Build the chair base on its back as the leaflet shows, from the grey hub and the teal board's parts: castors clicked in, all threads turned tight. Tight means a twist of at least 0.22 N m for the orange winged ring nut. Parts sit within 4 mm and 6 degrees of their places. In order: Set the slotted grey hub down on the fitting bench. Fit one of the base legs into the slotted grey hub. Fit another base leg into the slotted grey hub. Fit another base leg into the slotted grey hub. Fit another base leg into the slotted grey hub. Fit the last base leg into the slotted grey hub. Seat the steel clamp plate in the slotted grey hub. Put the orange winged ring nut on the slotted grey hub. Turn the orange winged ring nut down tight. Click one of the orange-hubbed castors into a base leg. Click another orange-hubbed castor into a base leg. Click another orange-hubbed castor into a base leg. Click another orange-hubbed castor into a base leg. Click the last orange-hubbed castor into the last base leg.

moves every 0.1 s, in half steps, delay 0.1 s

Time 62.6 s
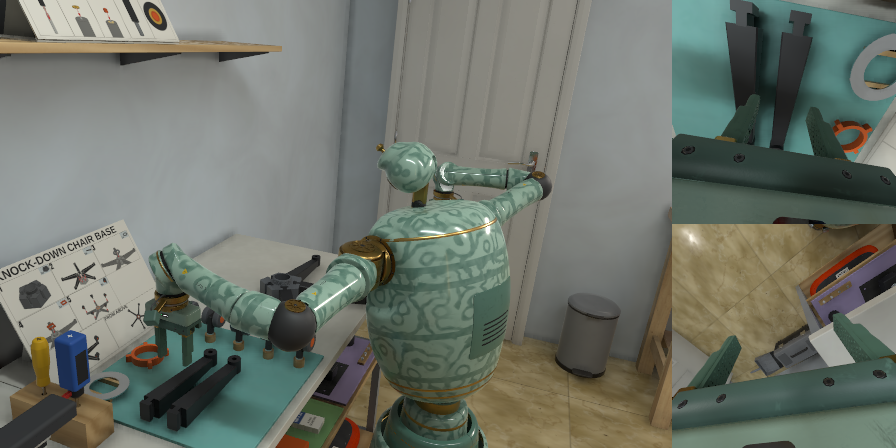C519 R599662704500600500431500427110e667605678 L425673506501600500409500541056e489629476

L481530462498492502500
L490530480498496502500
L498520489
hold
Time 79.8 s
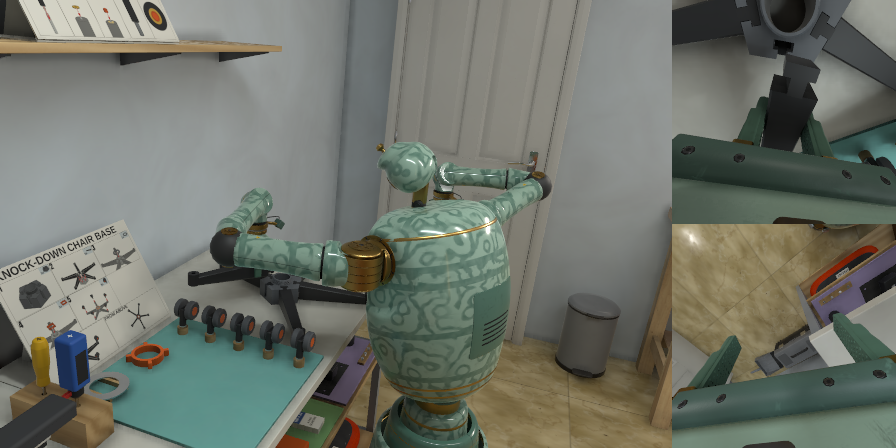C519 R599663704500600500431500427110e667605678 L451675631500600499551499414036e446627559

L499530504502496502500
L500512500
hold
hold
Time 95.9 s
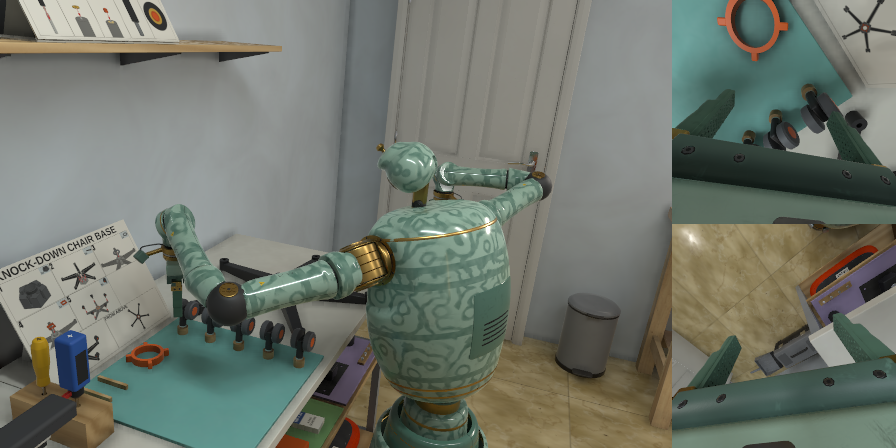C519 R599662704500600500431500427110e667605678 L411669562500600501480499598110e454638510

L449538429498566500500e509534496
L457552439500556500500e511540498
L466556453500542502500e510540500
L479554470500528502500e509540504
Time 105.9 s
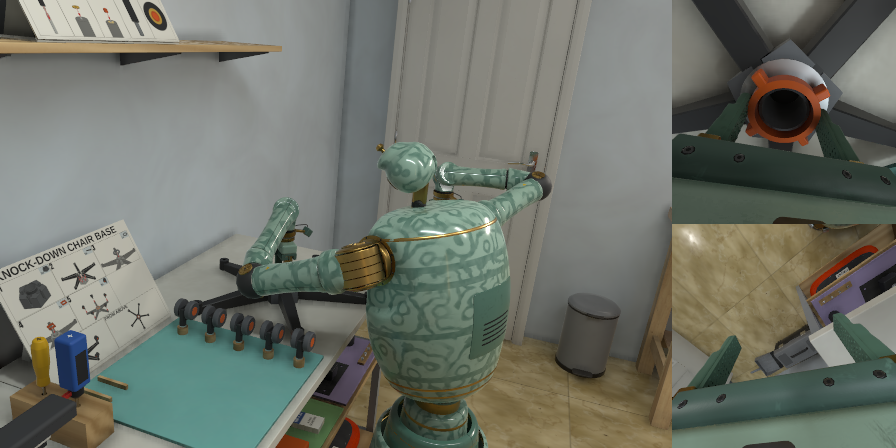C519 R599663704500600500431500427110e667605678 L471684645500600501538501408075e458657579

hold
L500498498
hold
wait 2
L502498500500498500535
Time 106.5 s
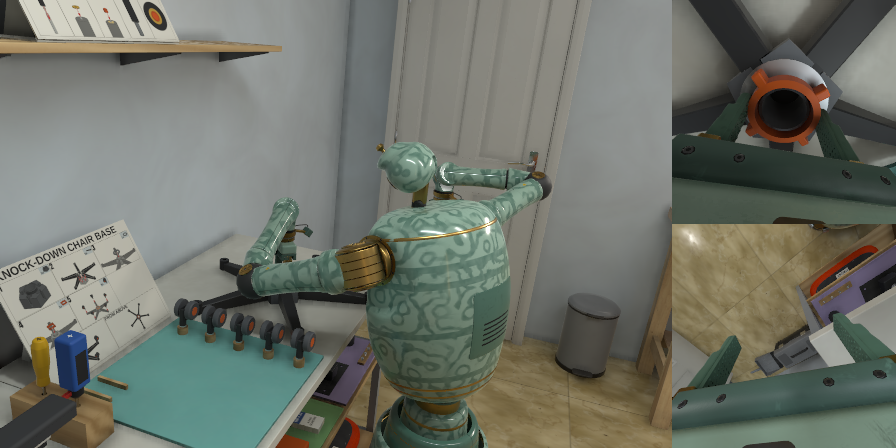C519 R599663704500600500431500427110e667605678 L471684645500600501538501407075e458657579

hold
L500498498500500500500
hold
L500500498500498500500
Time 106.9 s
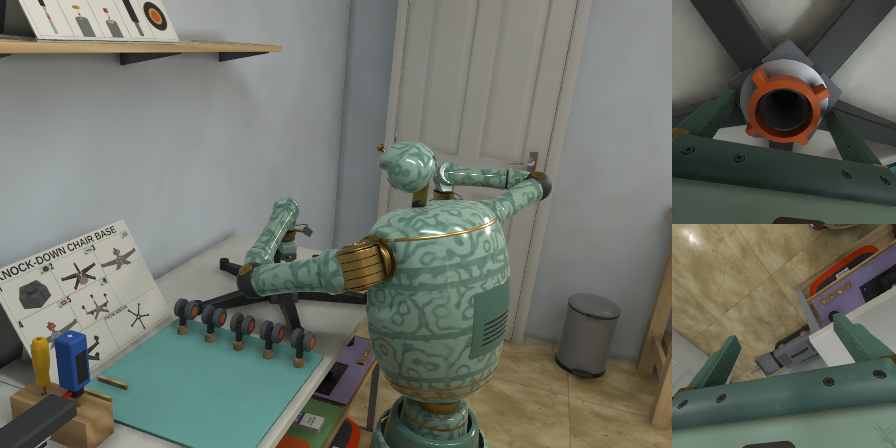C519 R599663704500600500431500427110e667605678 L471684645500600501538501408110e458657579

L500498500500462500500
L500498500500416500500
L500496500500392502500
L500498498500386502500e485466495
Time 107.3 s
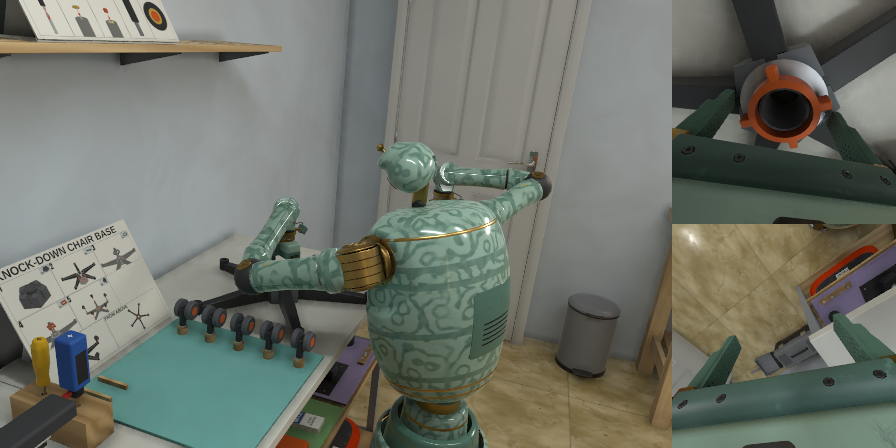C519 R599663704500600500431500427110e667605678 L471684645499600501572501430110e456654578

L500498498502384500500
L500498498502384500500
L498498500502386500500
L500498500502386500500
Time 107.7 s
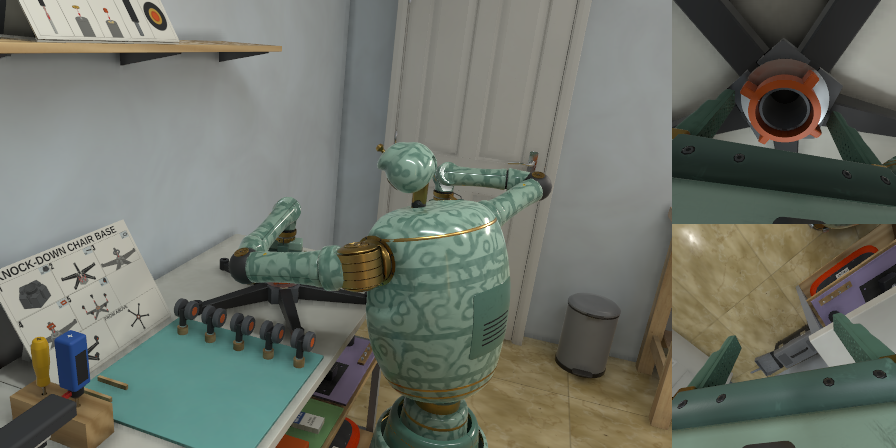C519 R599663704500600500431500427110e667605678 L471683645499600500600501509110e453646577

L500498498500386500500
L500498498500386500500e494468499
L500498498500386500500
L500498498500384500500
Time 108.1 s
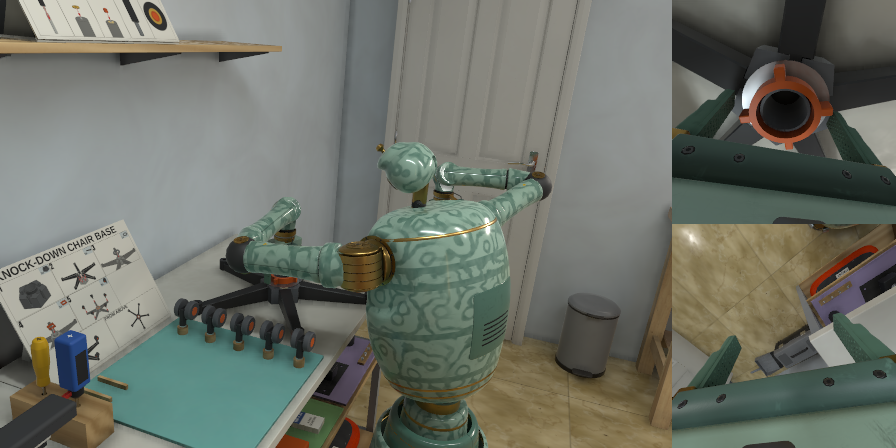C519 R599663704500600500431500427110e667605678 L471684645499600499559501581110e451638577

L500498500500384502500
L500498500502386502500
L500498498502386502500
L500498498500386500500
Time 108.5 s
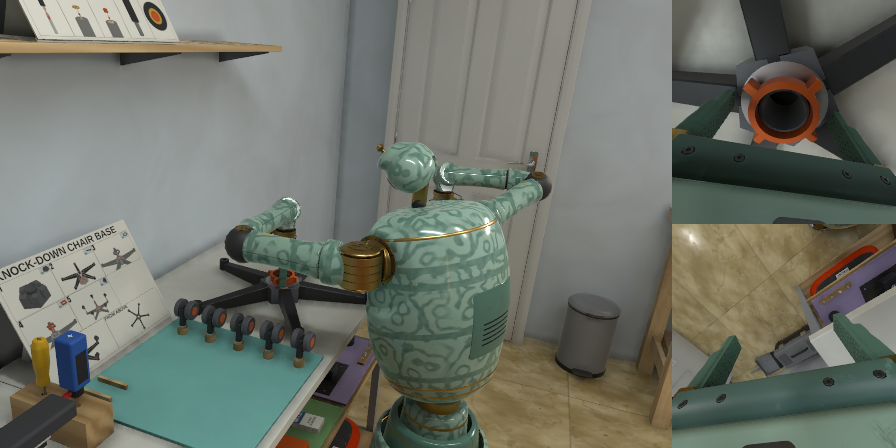C519 R599663704500600500431500427110e667605678 L471683645500600499478501597110e450630576

L500498498500386500500
L500500500502386500500
L500498498502384500500
L500498498500384500500
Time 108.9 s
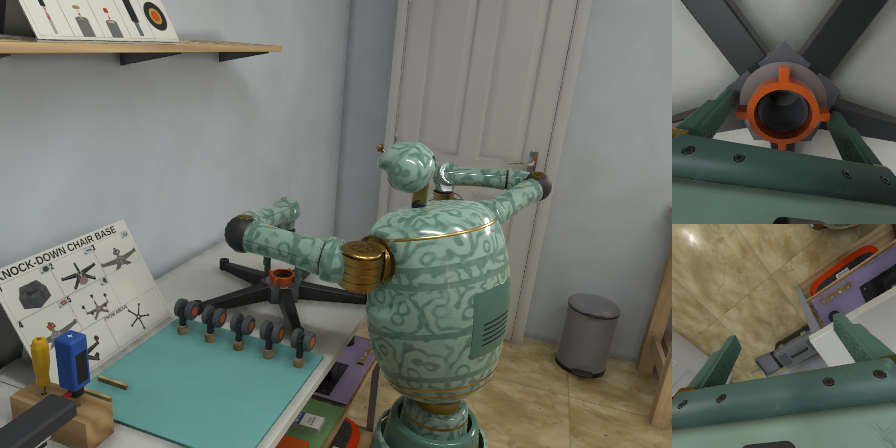C519 R599663704500600500431500427110e667605678 L471684645501600500412501547110e450623576

L502498500500386500500
L502498500500390500500
L500498498500424500500
L500498498500468500500
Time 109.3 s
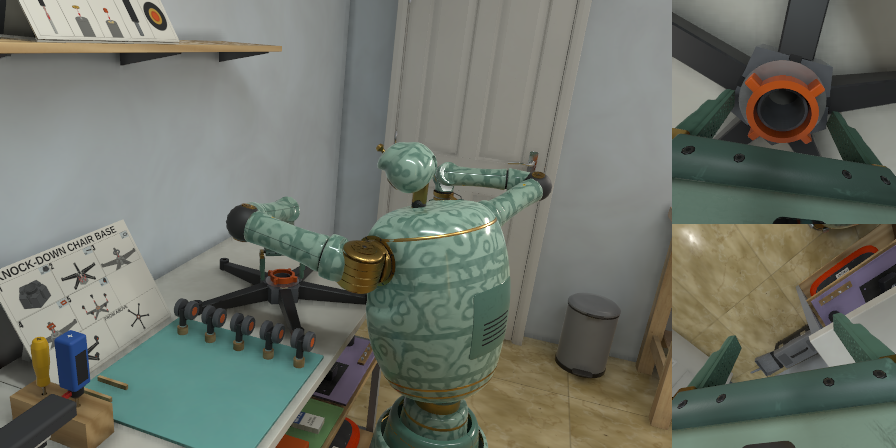C519 R599663704500600500431500427110e667605678 L471683645501600500405501468110e451616576

hold
hold
L500500500500502500460
L500500500500502500460
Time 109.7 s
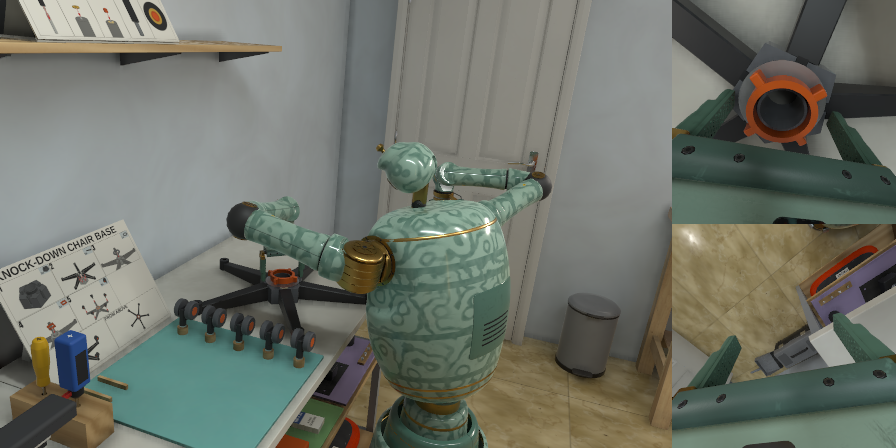C519 R599663704500600500431500427110e667605678 L471683645501600500408501462109e452615576

L500500498500500500460
L500498498500500500490
L500498498500504500490
L500500498500538500490
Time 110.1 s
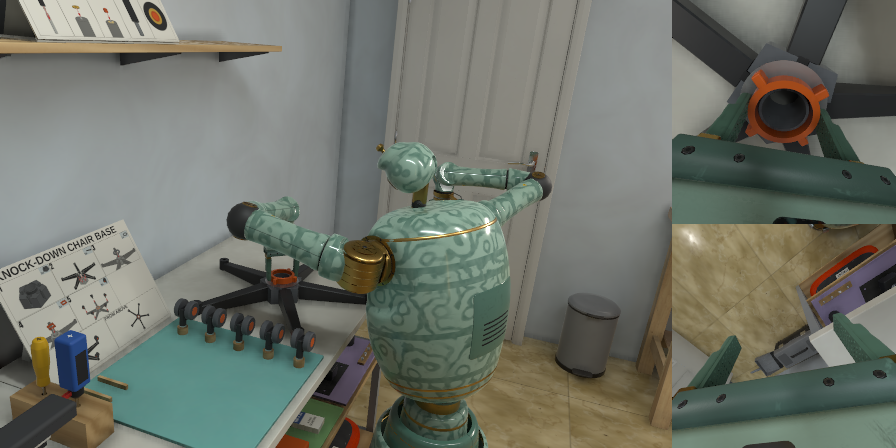C519 R599663704500600500431500427110e667605678 L471683645501600500407501462075e452615577

L500500498500584500500
L500500498500610500500
L500500500500614498500
L500500500498614498500
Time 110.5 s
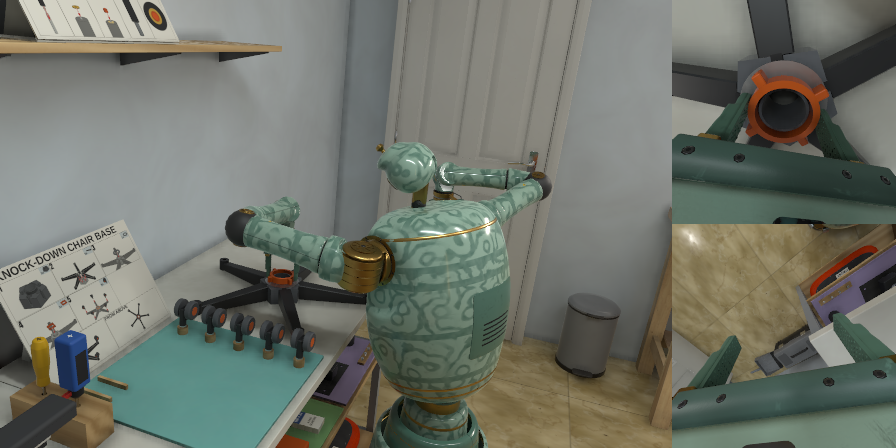C519 R599663704500600500431500427110e667605678 L471683645501600500403501523075e451620576

L500500500498614498500
L500500498498614498500
L502500498498616498500
L502500498498616498500
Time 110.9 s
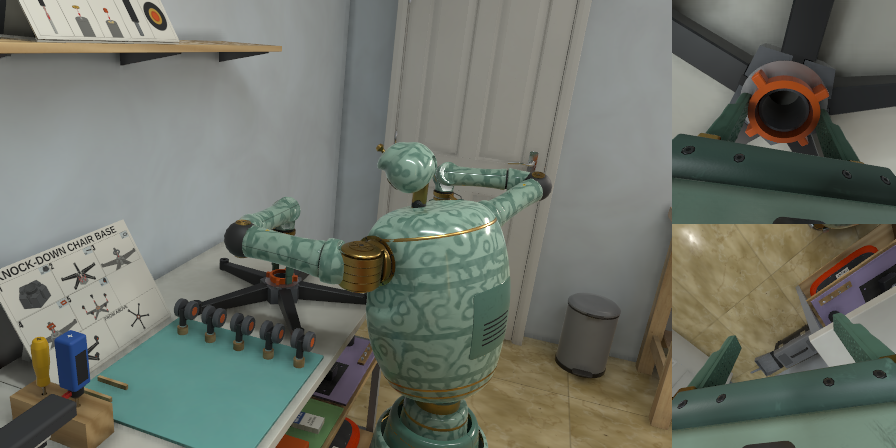C519 R599663704500600500431500427110e667605678 L470684645500600500453500588075e450627576

L502500498496614497500
L502500498496614499500
L502500498496616499500
L502500498496616499500e509538508
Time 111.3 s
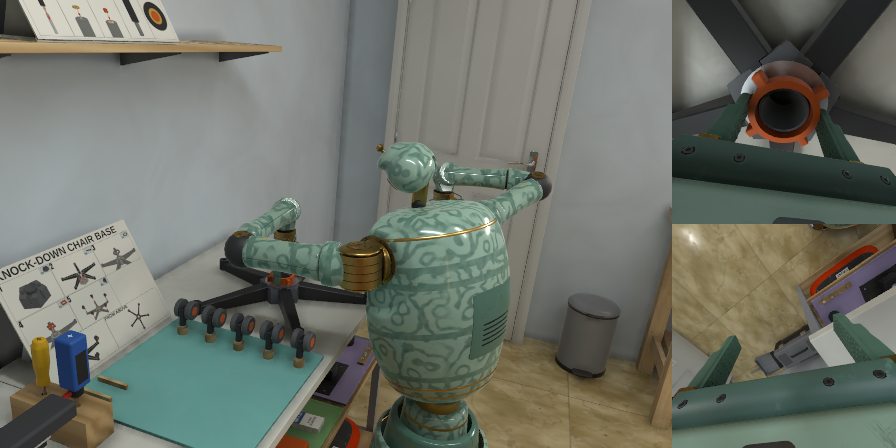C519 R599663704500600500431500427110e667605678 L470684645499600500536500593075e450634576

L502500498496614499500
L502500498496614501500
L502500500498616502500
L502500500498616502500
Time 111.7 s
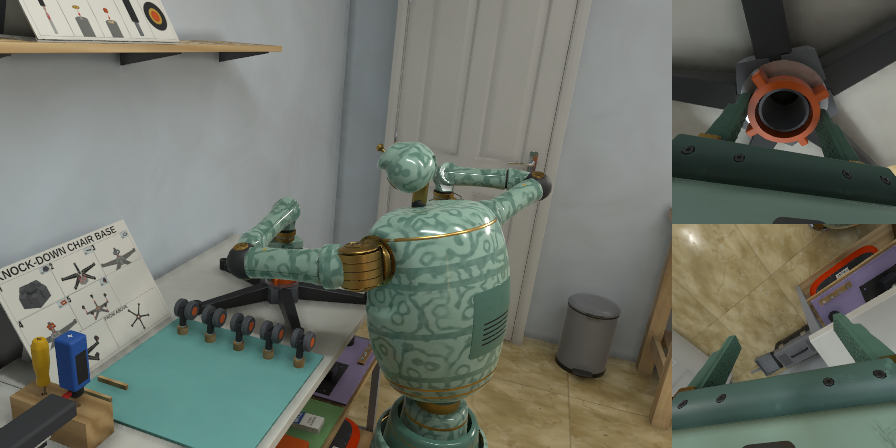C519 R599663704500600500431500427110e667605678 L471684645500600501594500534075e452642576

L502498500498614502500
L502498500498614502500e515538509
L502498500500616502500
L502498500500616500500
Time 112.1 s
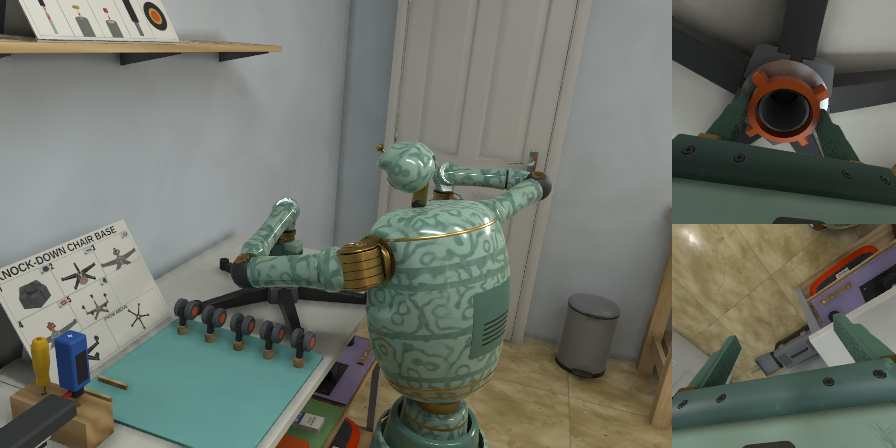C519 R599663704500600500431500427110e667605678 L471684645500600501587500451075e454650577

L502498500500612500500
L502498500500576500500
L502498500500532500500
hold
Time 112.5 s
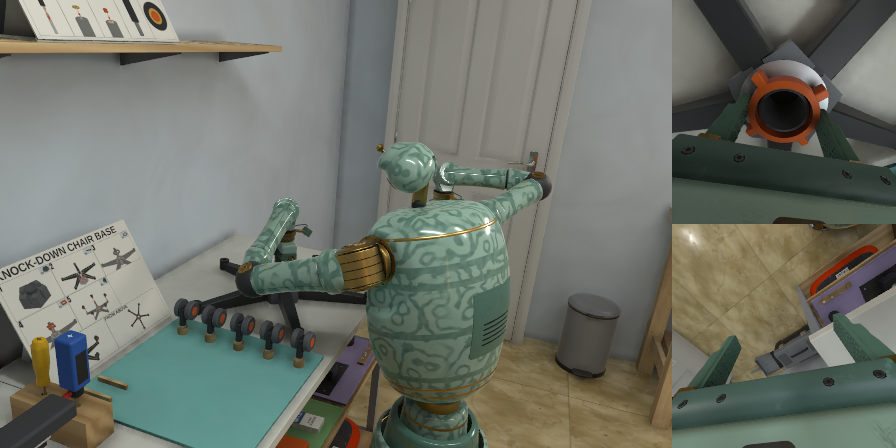C519 R599662704500600500431500427110e667605678 L471684645500600501539501408075e457656579

hold
L502498500500498500535
hold
hold
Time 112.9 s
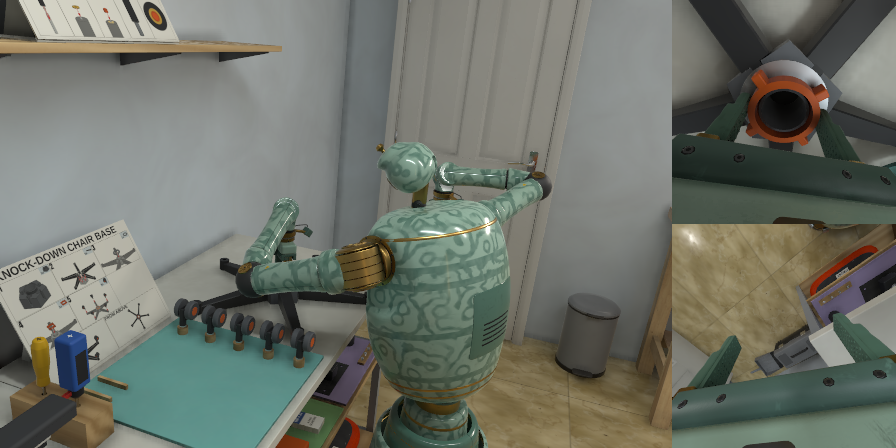C519 R599663704500600500431500427110e667605678 L471684645500600501538501408092e457656579

hold
L500500498500498500500
L500498498500462500500
L500498500500416502500e491480496
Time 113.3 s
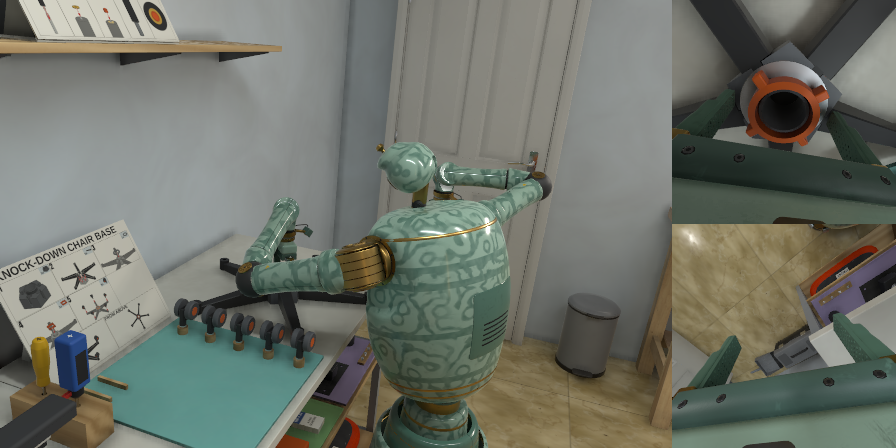C519 R599663704500600500431500427110e667605678 L471684645500600501542501409110e457656579

L498498500502390502500
L500500498502386500500
L500498498502386500500
L498498498500386500500
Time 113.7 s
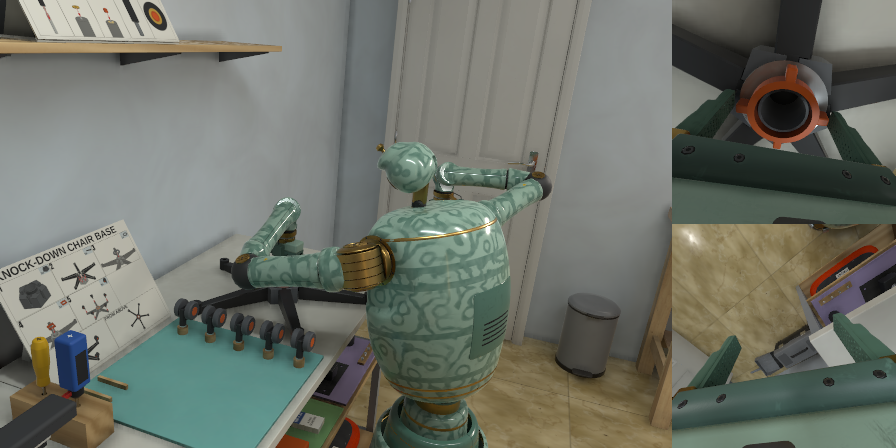C519 R599663704500600500431500427110e667605678 L471684645499600500594501466110e455650578

L500498500500384500500
L500498500502384500500e492470498
L500498498502386502500
L500500498500386500500
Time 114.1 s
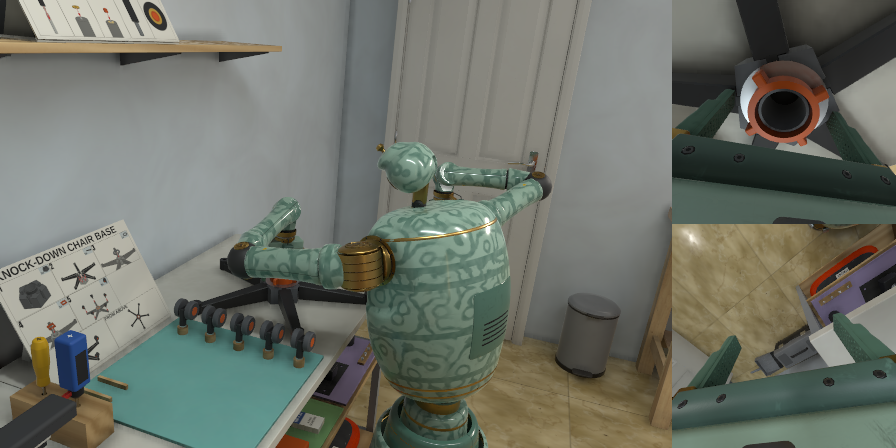C519 R599663704500600500431500427110e667605678 L471684645499600500587501549110e452642577

L500498498500386500500
L500498498502386500500
L500498498502386500500
L500498498500384500500
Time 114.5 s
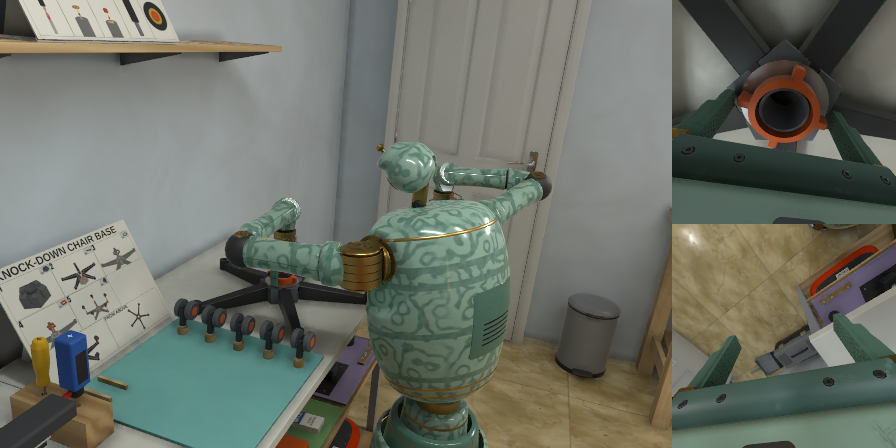C519 R599663704500600500431500427110e667605678 L471684645500600499520501598110e451634576

L500498500500384500500
L500498500500386502500
L500498498500386502500
L500498498500386500500
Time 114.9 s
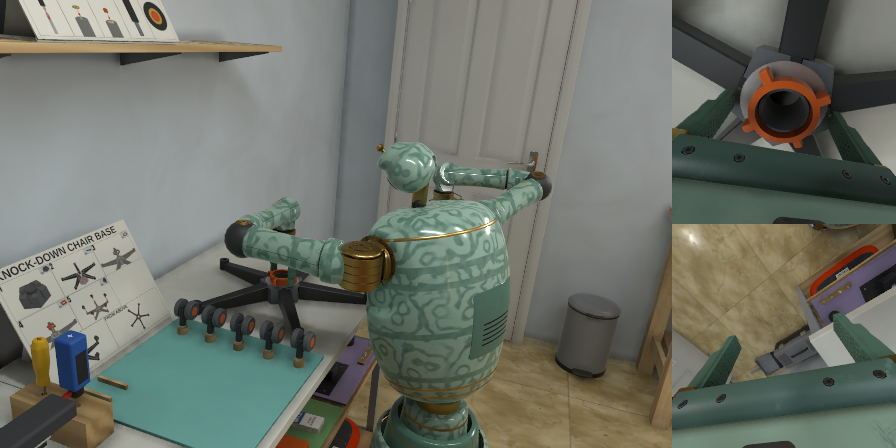C519 R599663704500600500431500427110e667605678 L471684645500600499439501579110e450627576

L502498498502386500500
L500498500502384500500
L500498500500384500500
L500498500500388500500
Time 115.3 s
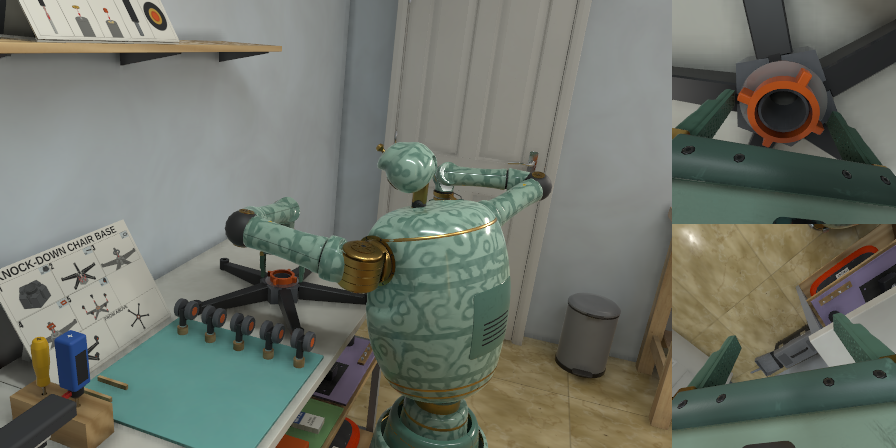C519 R599663704500600500431500427110e667605678 L471684645501600500400501505110e451620576

L500498498500424500500
L502500498500470500500
hold
hold
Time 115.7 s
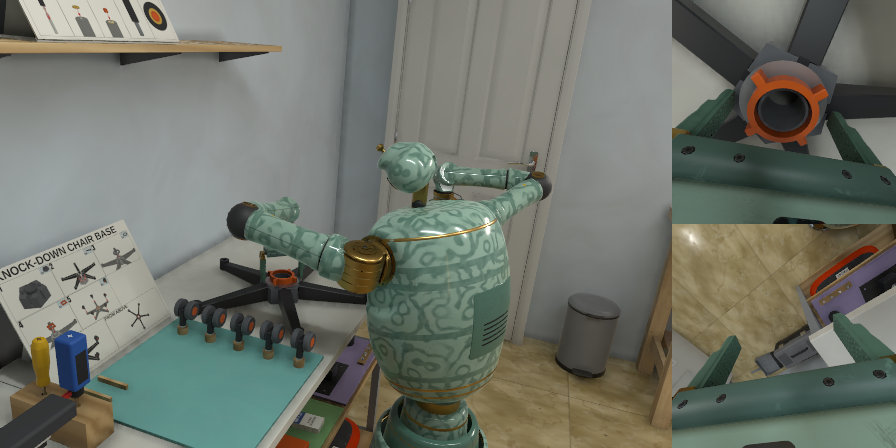C519 R599663704500600500431500427110e667605678 L471684645501600500408501461110e452615576

L500498498500502500460
L500498498500500500460
L500498500500500500460
L500498500500500500490
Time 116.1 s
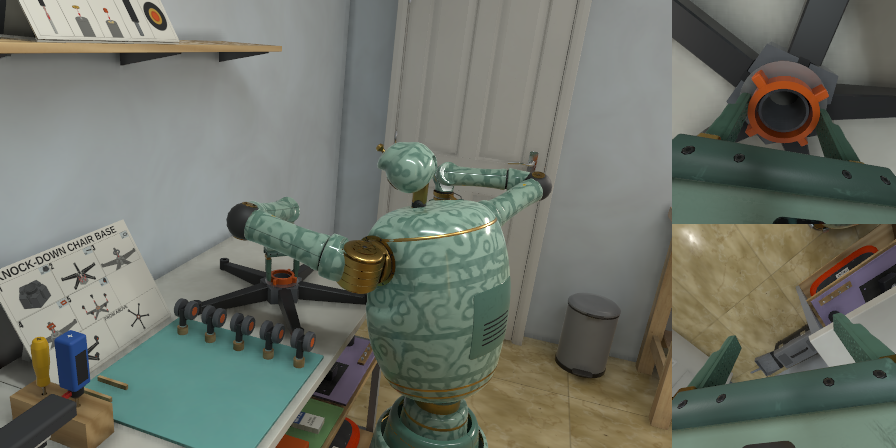C519 R599663704500600500431500427110e667605678 L471684645501600500408501461075e452615576

L500498500500504500490
L500500500500538500490
L500500500500584500500
L500500500500610500500
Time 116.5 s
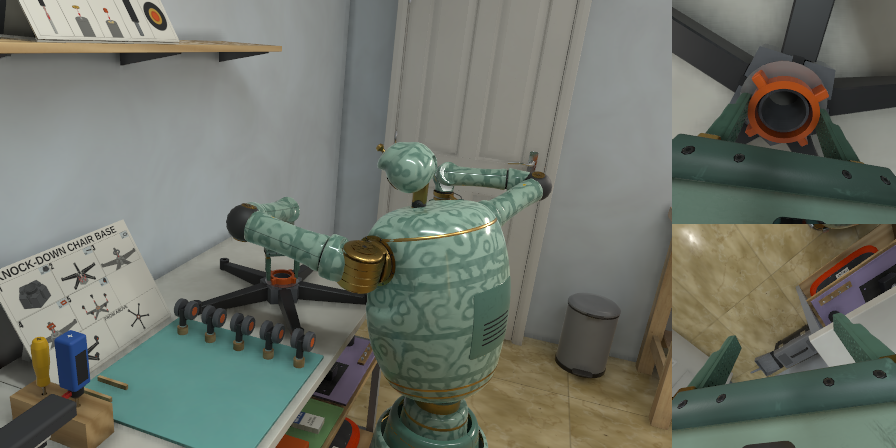C519 R599662704500600500431500427110e667605678 L471684645501600500402501480075e451616576

L500500500500614498500
L500500500500614498500
L502500500498614498500
L502500500498616498500
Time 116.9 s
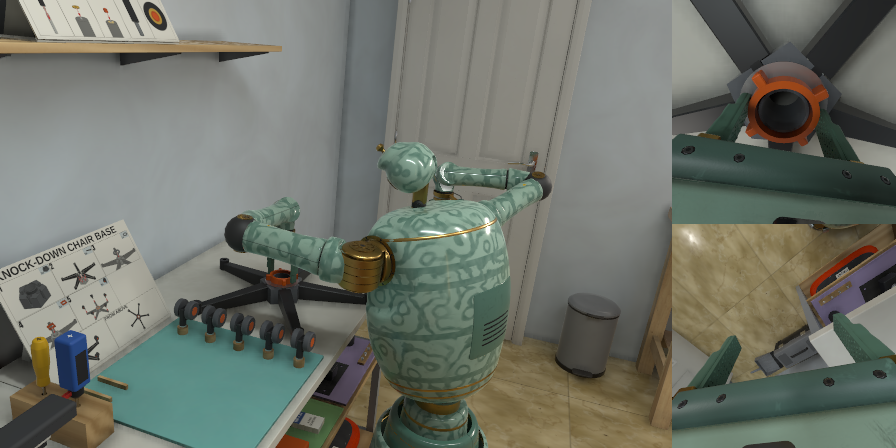C519 R599663704500600500431500427110e667605678 L470684645500600500420501561075e450623576

L502500498498616498500
L502500498498614498500
L502500498496614499500
L502500498496616499500
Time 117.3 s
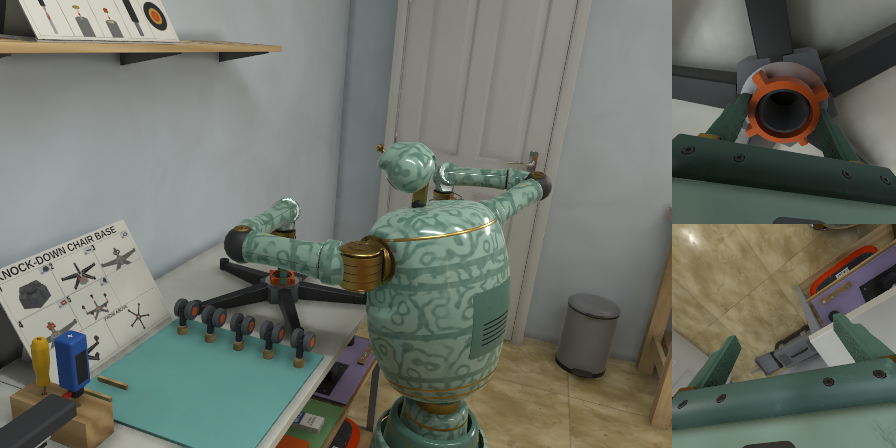C519 R599663704500600500431500427110e667605678 L470684645499600500493500600075e450630576

L502500498496616499500
L502500498496614499500e507538505
L502500498496614499500
L502500498496616499500
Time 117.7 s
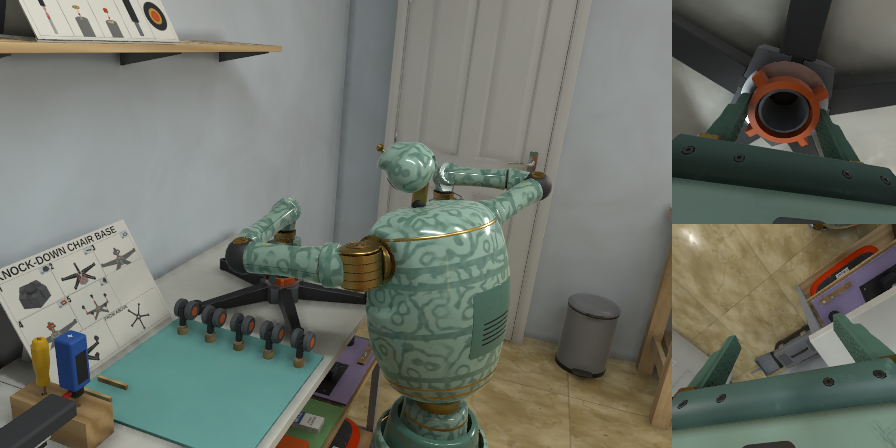C519 R599663704500600500431500427110e667605678 L470684645499600501571500570075e451638576

L502500498498616502500
L502498498498614502500
L502498498498614502500
L500498500500616502500e515538507
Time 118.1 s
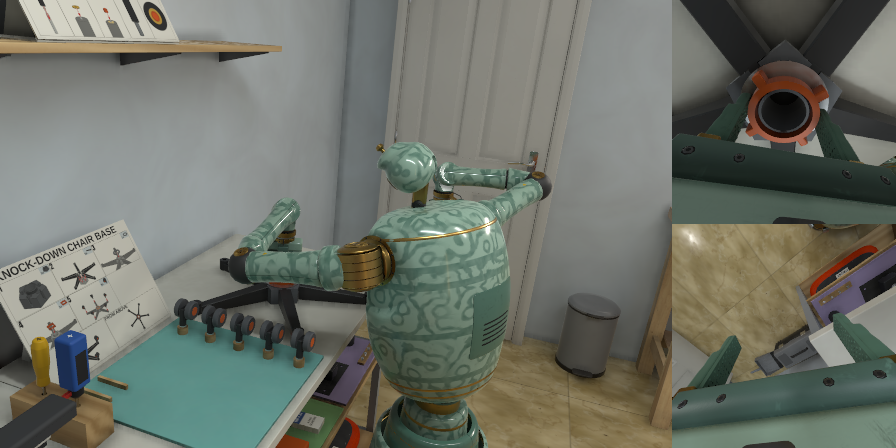C519 R599663704500600500431500427110e667605678 L471684645500600501600500492075e453645577

L500498500500616502500
L502498500500614500500
L502498500500610500500
L500498500500576500500
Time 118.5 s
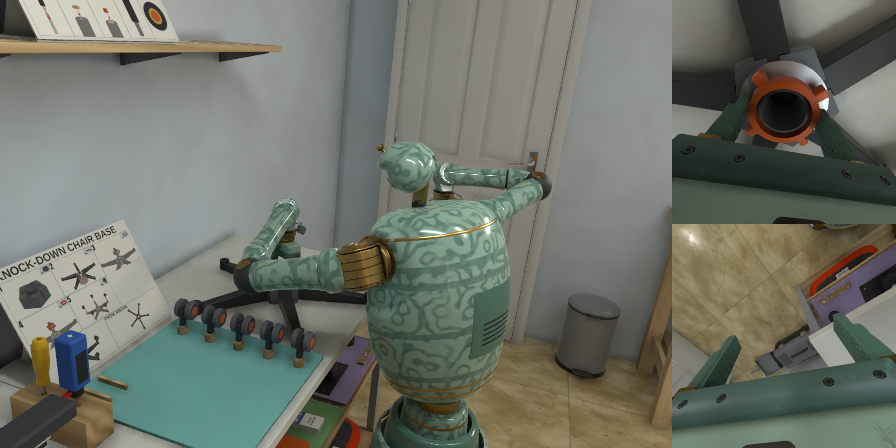C519 R599663704500600500431500427110e667605678 L471684645500600501560501420075e456653578

L500498500500532500500
hold
hold
L500498500500500500535
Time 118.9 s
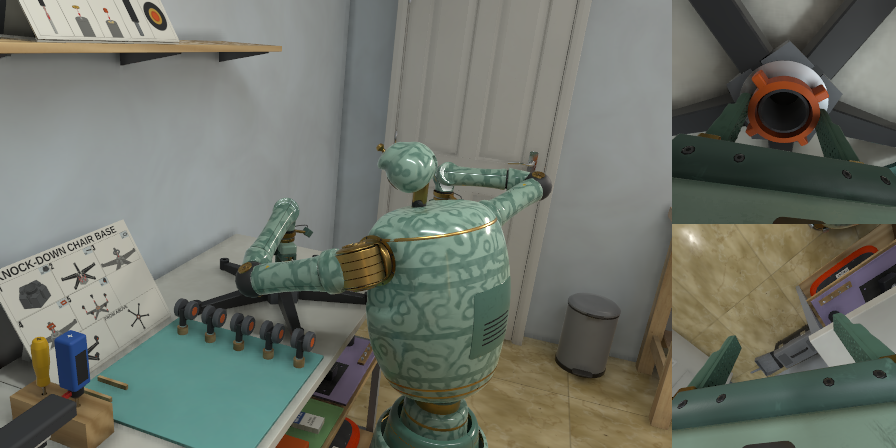C519 R599663704500600500431500427110e667605678 L471684645500600501538501408075e457656578

hold
hold
hold
L502500498500496500500e502506500
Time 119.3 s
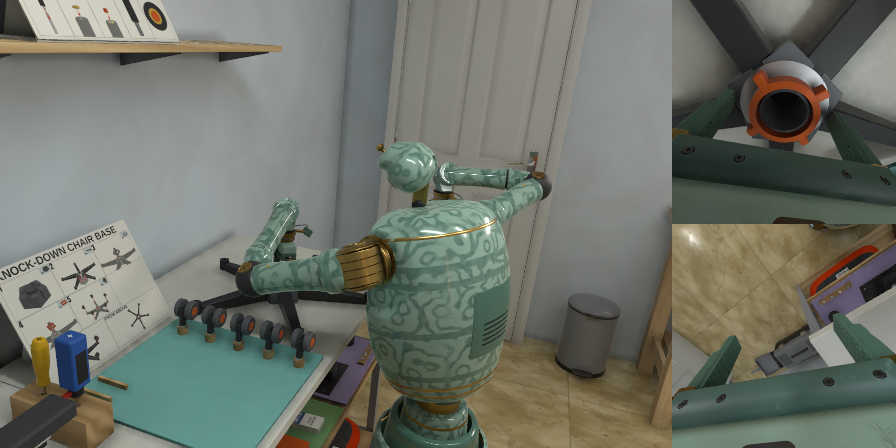C519 R599663704500600500431500427110e667605678 L471684645500600501538501408110e457655579

L502500498500460500500e498496500
L500498500500416502500
L498498500502392502500
L498498498502386500500
